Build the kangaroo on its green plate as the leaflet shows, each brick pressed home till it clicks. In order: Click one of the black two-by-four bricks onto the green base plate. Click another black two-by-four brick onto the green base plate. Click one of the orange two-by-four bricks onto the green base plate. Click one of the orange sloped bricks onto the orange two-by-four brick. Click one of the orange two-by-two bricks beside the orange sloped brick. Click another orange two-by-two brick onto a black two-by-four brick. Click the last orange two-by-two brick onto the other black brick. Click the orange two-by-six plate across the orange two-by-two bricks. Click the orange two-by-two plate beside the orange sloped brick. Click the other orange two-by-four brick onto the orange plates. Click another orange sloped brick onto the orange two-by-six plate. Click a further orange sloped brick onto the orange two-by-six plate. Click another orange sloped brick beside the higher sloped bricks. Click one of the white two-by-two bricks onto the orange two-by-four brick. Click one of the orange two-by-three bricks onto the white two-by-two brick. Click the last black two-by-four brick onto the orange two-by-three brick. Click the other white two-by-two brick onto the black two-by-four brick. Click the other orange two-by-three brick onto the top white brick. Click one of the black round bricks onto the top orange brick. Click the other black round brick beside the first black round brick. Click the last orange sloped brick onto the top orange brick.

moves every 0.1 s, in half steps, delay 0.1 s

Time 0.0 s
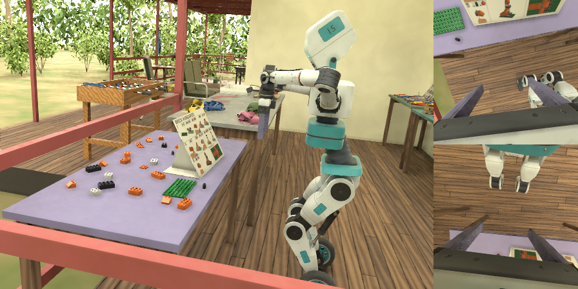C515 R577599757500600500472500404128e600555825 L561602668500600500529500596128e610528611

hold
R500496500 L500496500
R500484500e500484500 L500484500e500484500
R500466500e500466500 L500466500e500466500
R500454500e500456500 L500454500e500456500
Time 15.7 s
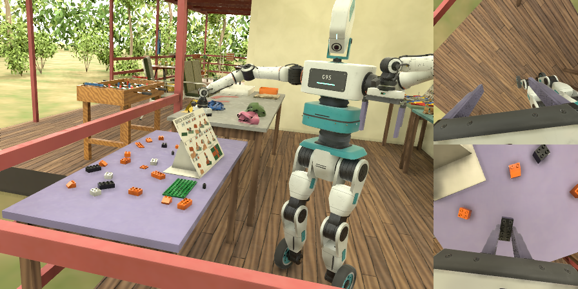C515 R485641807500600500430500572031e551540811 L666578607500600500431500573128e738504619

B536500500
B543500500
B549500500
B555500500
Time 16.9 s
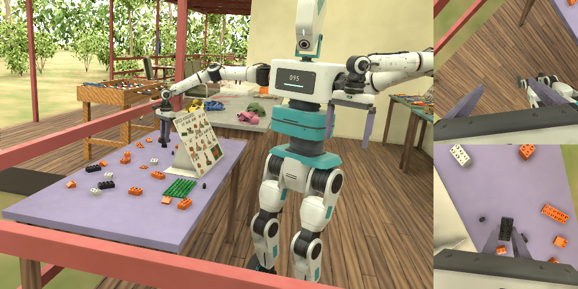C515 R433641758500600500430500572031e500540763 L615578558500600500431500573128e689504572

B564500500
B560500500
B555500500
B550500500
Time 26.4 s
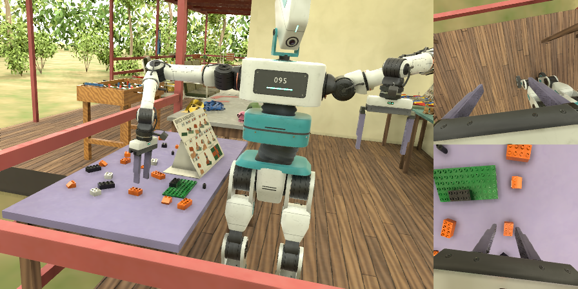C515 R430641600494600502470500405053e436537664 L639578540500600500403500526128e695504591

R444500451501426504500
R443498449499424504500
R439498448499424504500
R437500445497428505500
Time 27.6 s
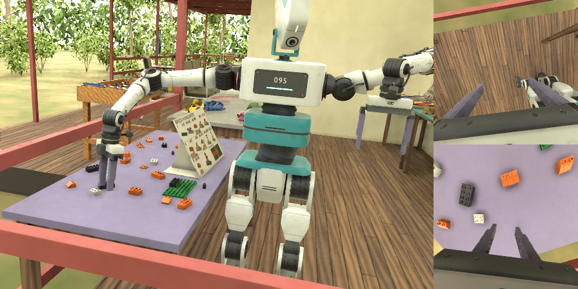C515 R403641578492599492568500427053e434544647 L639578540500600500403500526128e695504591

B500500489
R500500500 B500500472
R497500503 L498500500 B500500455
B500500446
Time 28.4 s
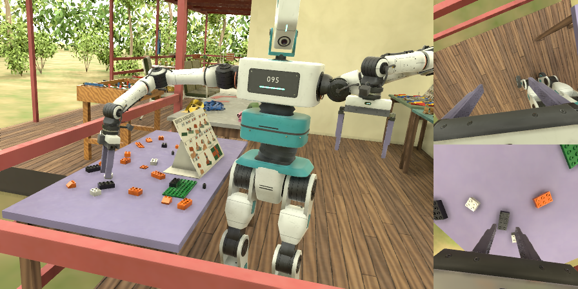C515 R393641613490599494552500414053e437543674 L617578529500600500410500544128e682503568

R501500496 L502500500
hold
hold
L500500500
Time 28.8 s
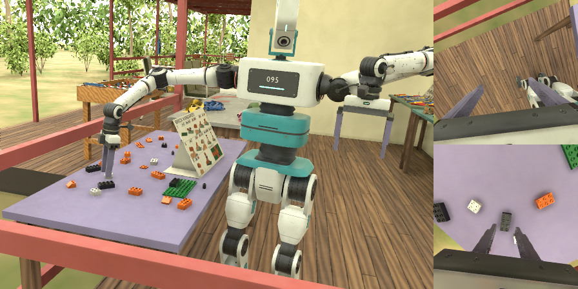C515 R393641614490599494551500414053e438544675 L617578529500600500411500545128e681504567

hold
hold
R501536502500498500500
R501568504
R501562504500498500500
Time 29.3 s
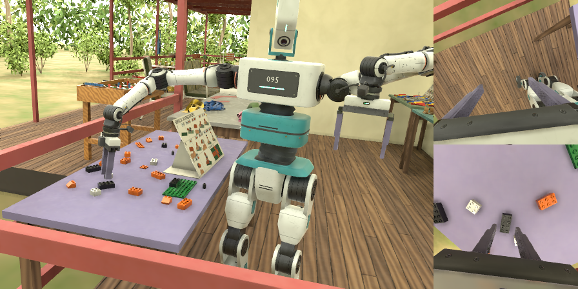C515 R394646614490599494552500414053e438545675 L617578529500600500411500545128e681504567

R500536500
R500518498
R500510500
hold
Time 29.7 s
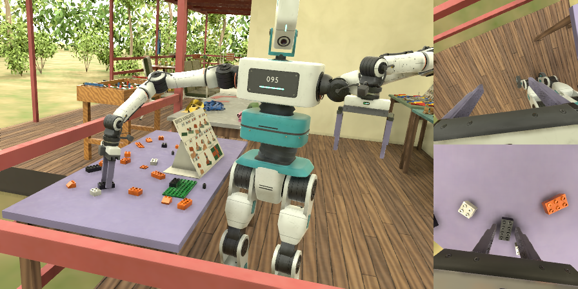C515 R394654614490599494552500415053e438548671 L617578529500600500411500545128e681504567

R500502500
R500500500500500500460
R500500500500500500460
R500500500500500500460
R500500500500500500460
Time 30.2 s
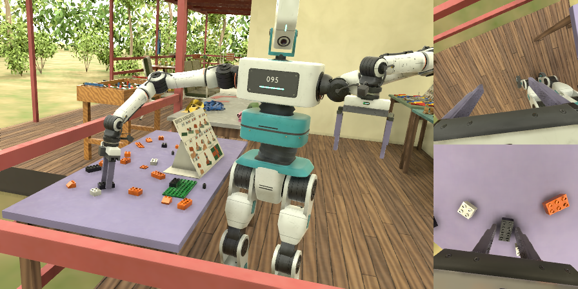C515 R394654614490599494552500415034e438548671 L617578529500600500411500545128e681504567

R500500500500500500490
R500500500500500500490
R500500500500500500490
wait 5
R500478500
R508456500500506500500
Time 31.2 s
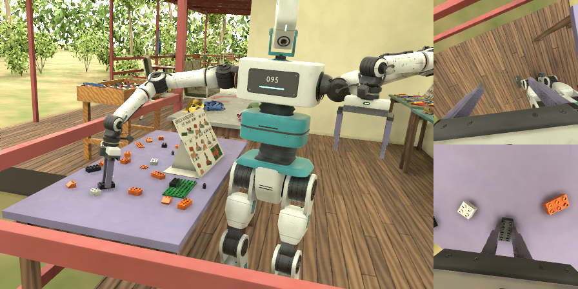C515 R394653614490599494552500415031e438548672 L617578529500600500411500545128e681504567

R546452507500530500500
R586464511500556500500
R602476513500570500500
R601484515500576498500
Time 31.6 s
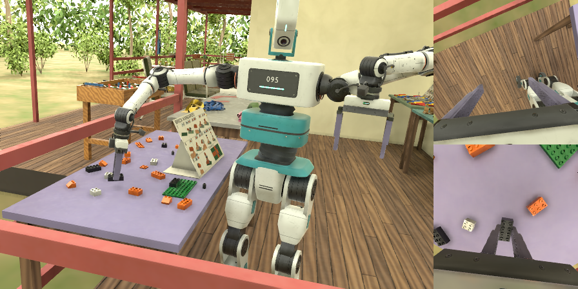C515 R406645616488599497526500403031e439543679 L617578529500600500411500545128e681504567

R596488513500578498500
R592490513500578498500
R587492513500580498500
R585494513500580498500
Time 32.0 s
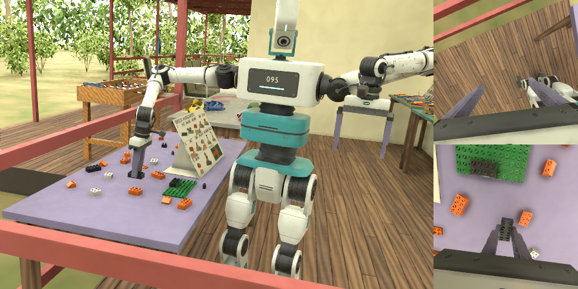C515 R427642619488599504469500405031e440541683 L617578529500600500411500545128e681504567

R586494511500578500500
R586496511500578500500
R588496512500580498500
R590498510499580498500
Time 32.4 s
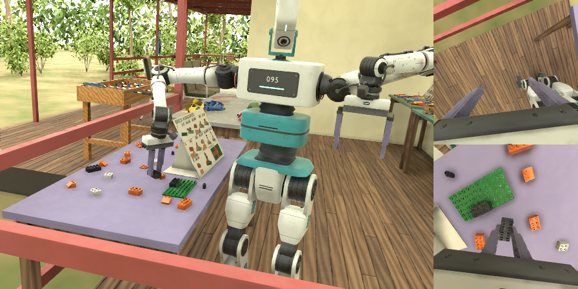C515 R448640622493599510416500445031e440542682 L617578529500600500411500545128e681504567

R594498511500578500500
R598500510500578500500e495508480
R602506511500576500500
R600510511500568500500
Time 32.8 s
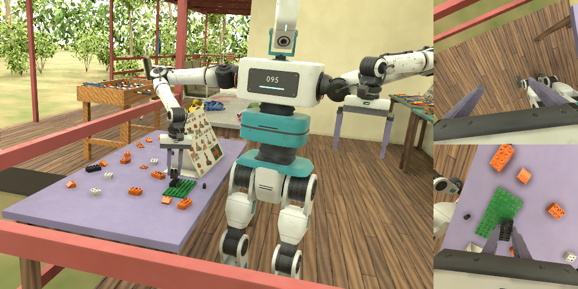C515 R469641624499599512400499500031e439545678 L617578529500600500411500545128e681504567

R574522510500548498500
R540528504499526498500
R516520500500512498500
R504508499500504500500
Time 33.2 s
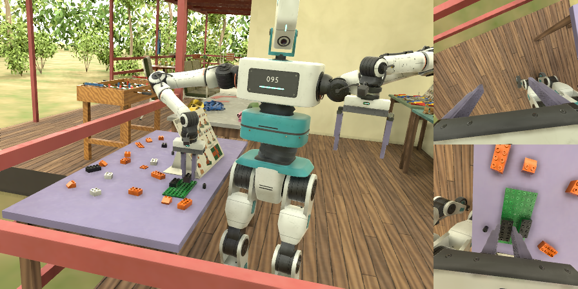C515 R480645625503599512403500523031e438549675 L617578529500600500411500545128e681504567

hold
hold
R500516502
R501530502
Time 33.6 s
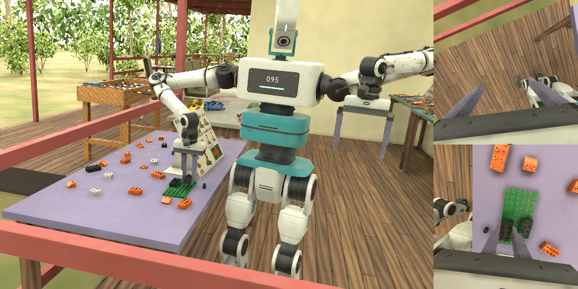C515 R480646625503599512403500524031e438549674 L617578529500600500411500545128e681504567

R502528500
R500518498
R500510500
hold
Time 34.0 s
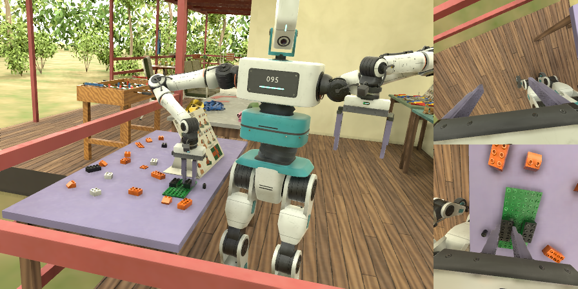C515 R480651625503599512403500524031e439552672 L617578529500600500411500545128e681504567

R500504500
R500506500
R500512500
R500518500
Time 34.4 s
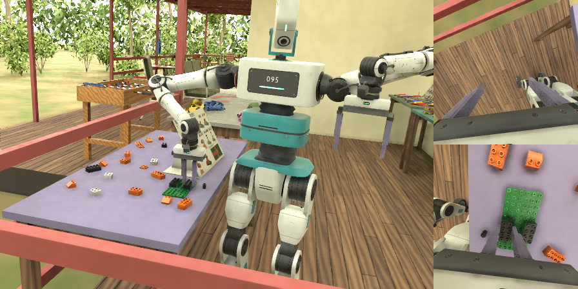C515 R480652625503599512403500524031e439552672 L617578529500600500411500545128e681504567

R500526500498498500500
R500530500
R500526500
R500524500
R500514500
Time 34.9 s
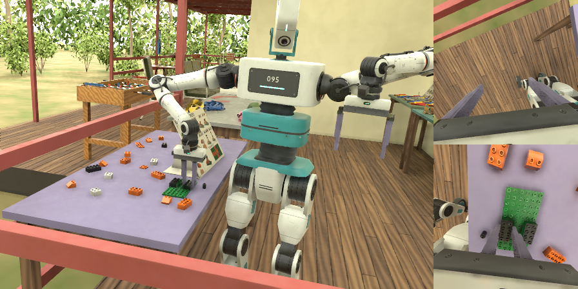C515 R480653625502599512403499524031e439553672 L617578529500600500411500545128e681504567

R500504500
R500502500
hold
hold
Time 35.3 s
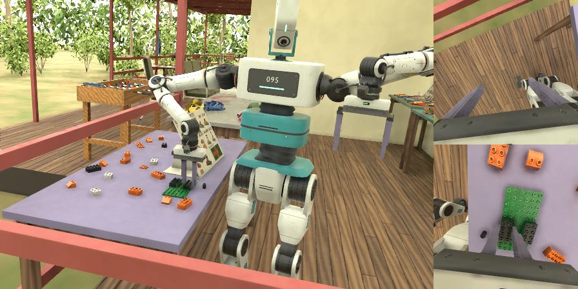C515 R480653625502599512403500524031e439553672 L617578529500600500411500545128e681504567

hold
R500502500500500500515
R500502500500500500509
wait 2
R500498500
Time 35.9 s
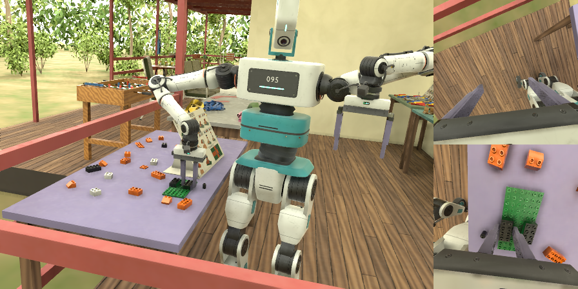C515 R480653625502599512403499524044e439553672 L617578529500600500411500545128e681504567

R500480500
R500458494498496500500
R498450468498476500500
R497454439496454501500
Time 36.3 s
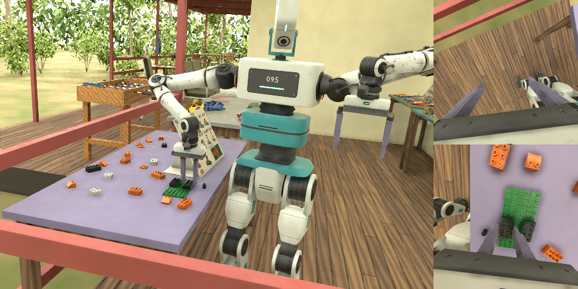C515 R480648625502599511403500523040e439551673 L617578529500600500411500545128e681504567

R497468421496438501500
R496482419496428499540e497510431
R496492419494424499540e498504435
R497496421494426499540
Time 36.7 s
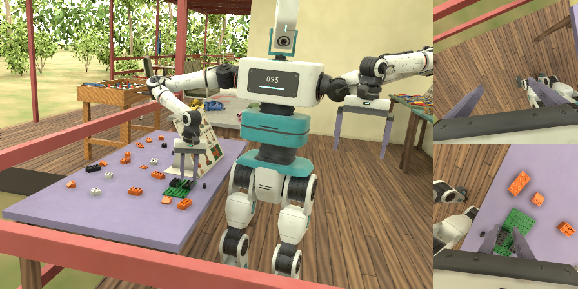C515 R480641610498600508402500479040e438553662 L617578529500600500411500545128e681504567

R499498421495426497532
R499500421495426495500
R499508419495428495500
R499514421495434497500
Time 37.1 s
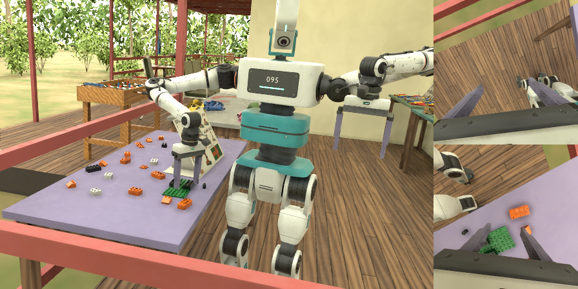C515 R479640592498600503429501430084e438554650 L617578529500600500411500545128e681504567

R498522442497452497500
R498526467499472498500
R500520485498486500500
hold
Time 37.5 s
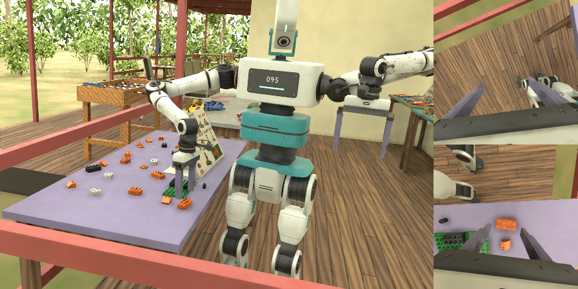C515 R479645579500600501459501409084e441556640 L617578529500600500411500545128e681504567

hold
hold
R501520502500502500500
R501540502500504500500
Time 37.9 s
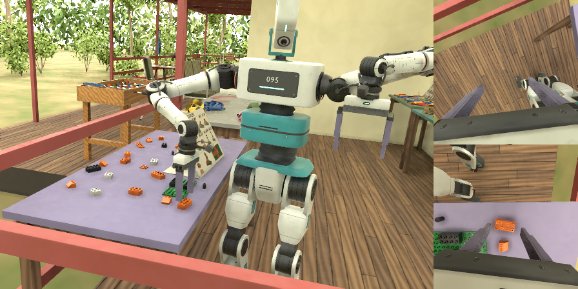C515 R479646579500600500461500408084e441557640 L617578529500600500411500545128e681504567

R502538500
R500526500
R500518500
R500512500
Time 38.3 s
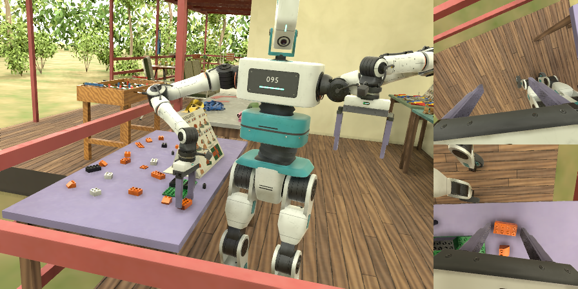C515 R479654579500600500459500409084e442560639 L617578529500600500411500545128e681504567

hold
hold
R500500500500500500460
R500500500500500500460
R500500500500500500460
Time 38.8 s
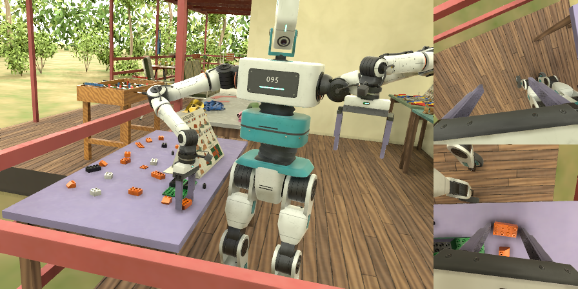C515 R479655579500600500459500409084e442561639 L617578529500600500411500545128e681504567

hold
R500500500500500500460
R500500500500500500490
R500500500500500500490
R500500500500500500490
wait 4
R500482500
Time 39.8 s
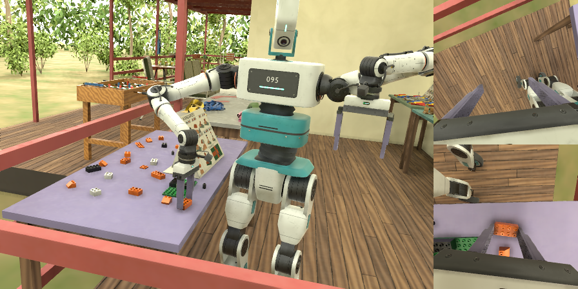C515 R479655579500600500459500409063e442561639 L617578529500600500411500545128e681504567

R499462506
R487450528500496500500
R476448554500490500500
R468458579500486498500
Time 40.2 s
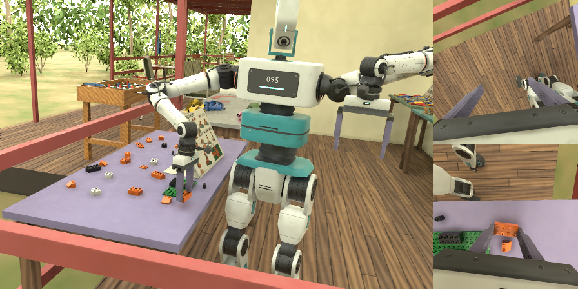C515 R477646583499600499461499408063e440557643 L617578528500600500411500545128e681504567

R462470594502484499500
R462488594502484500500
R467506582502486500500
R479522552
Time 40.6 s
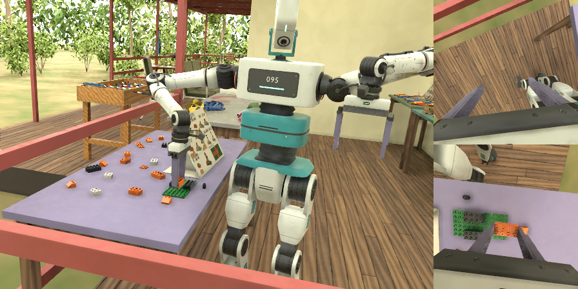C515 R469642605500600499474499404063e437548668 L617578529500600500411500545128e681504567

R490530524502496500500
R496520507
hold
R500500500
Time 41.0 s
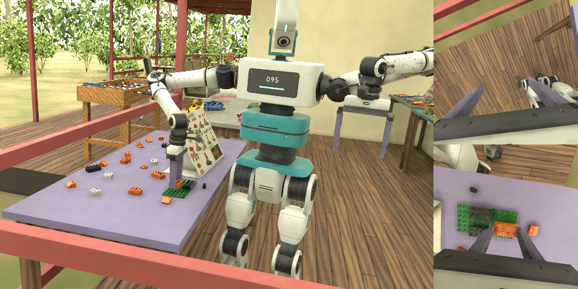C515 R467646608500600500475500403063e437548670 L617578529500600500411500545128e681504567

hold
R500504500
R500518500e498498493
R500530500
R500526500498500500500
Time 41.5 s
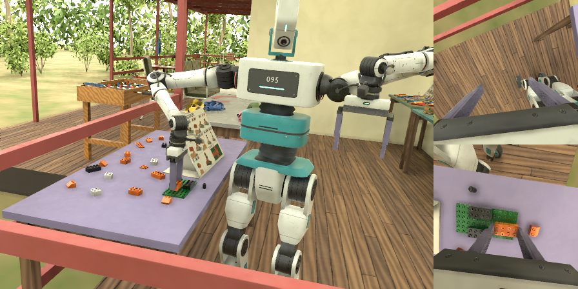C515 R467649608500600500475500403063e437549668 L617578529500600500411500545128e681504567

R502518500
R500508500
R500504500
R500504500
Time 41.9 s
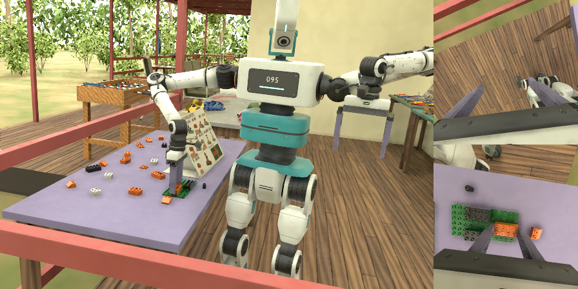C515 R467652608500600499475499403063e437550668 L617578529500600500411500545128e681504567

R500508500
R500512500
R500518500
R500526500
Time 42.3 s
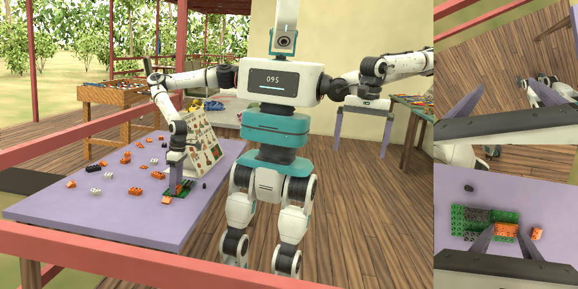C515 R467652608500600500475499403063e437550667 L617578529500600500411500545128e681504567

R500530500
hold
R500524500
R500514502
R500504502
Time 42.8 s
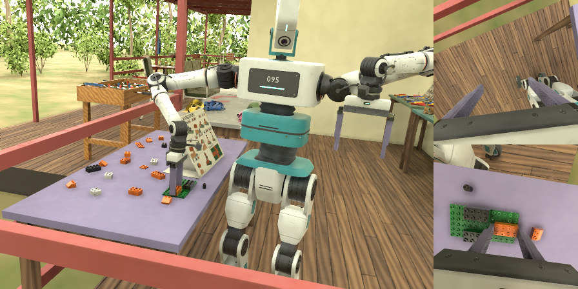C515 R467653608499600500475499403063e437550667 L617578529500600500411500545128e681504567

R500502500
hold
R500502500
hold
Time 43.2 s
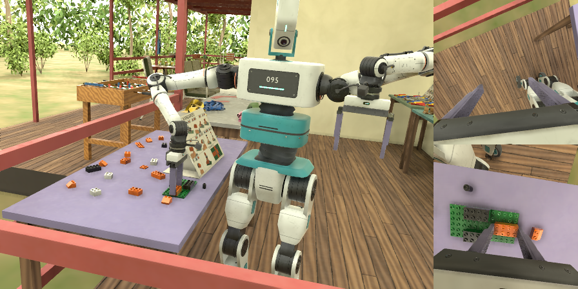C515 R467653608499600500475499403063e437550667 L617578529500600500411500545128e681504567

R500502500500500498515
R500502500500500498510
hold
hold
hold
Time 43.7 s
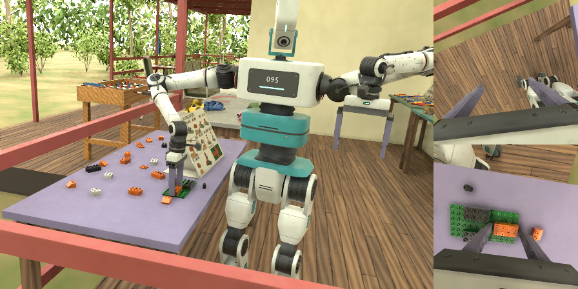C515 R467653608500600500475500403073e437550667 L617578529500600500411500545128e681504567

hold
R500496500
R500478500
R496458501500506500500
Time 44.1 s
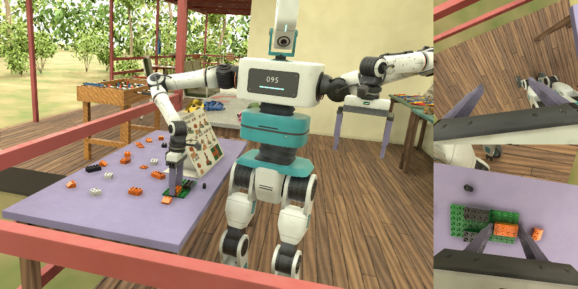C515 R467652608500600500475500403073e437550667 L617578529500600500411500545128e681504567

R476454506500528500500
R456462512500552500500
R445476515500568500500
R442488517500576500479
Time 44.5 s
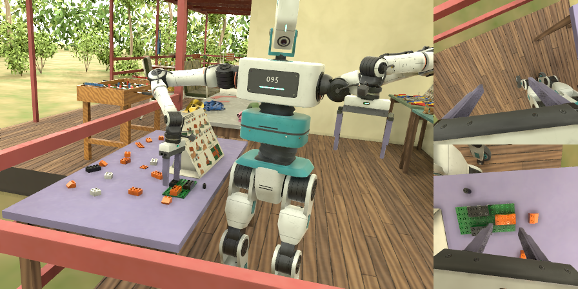C515 R459643610500600500444500417073e438545676 L617578529500600500411500545128e681504567

R445496515500578500500
R447496514500576500500
R449496514500576500500
R452498513500578502500
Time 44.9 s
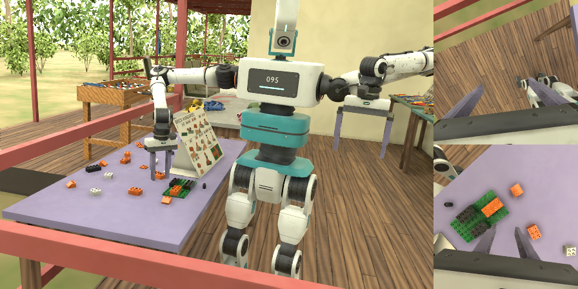C515 R449642613500600500410500456052e439543680 L617578529500600500411500545128e681504567

R453498513500578502500
R453498513500578500500
R454498511500578500500
R456500512500578500500
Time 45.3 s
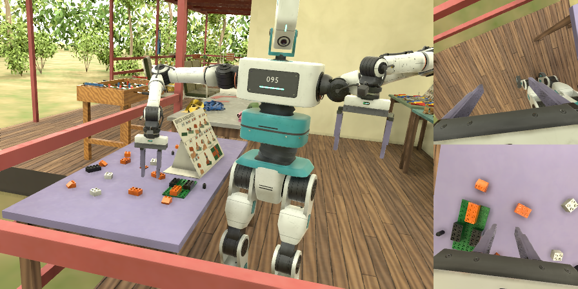C515 R439642616500600500401500514052e440541683 L617578529500600500411500545128e681504567

R456500512502578500500
R456498512500578500500
R458498512500576500500
R458500512500578502500
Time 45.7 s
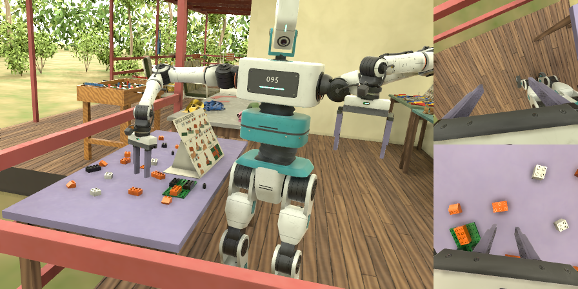C515 R428641619500600500431500572052e440540685 L617578529500600500411500545128e681504567

R456500512500578502500
R454500511500578500500
R454500511500578500500
R456500512500576500500
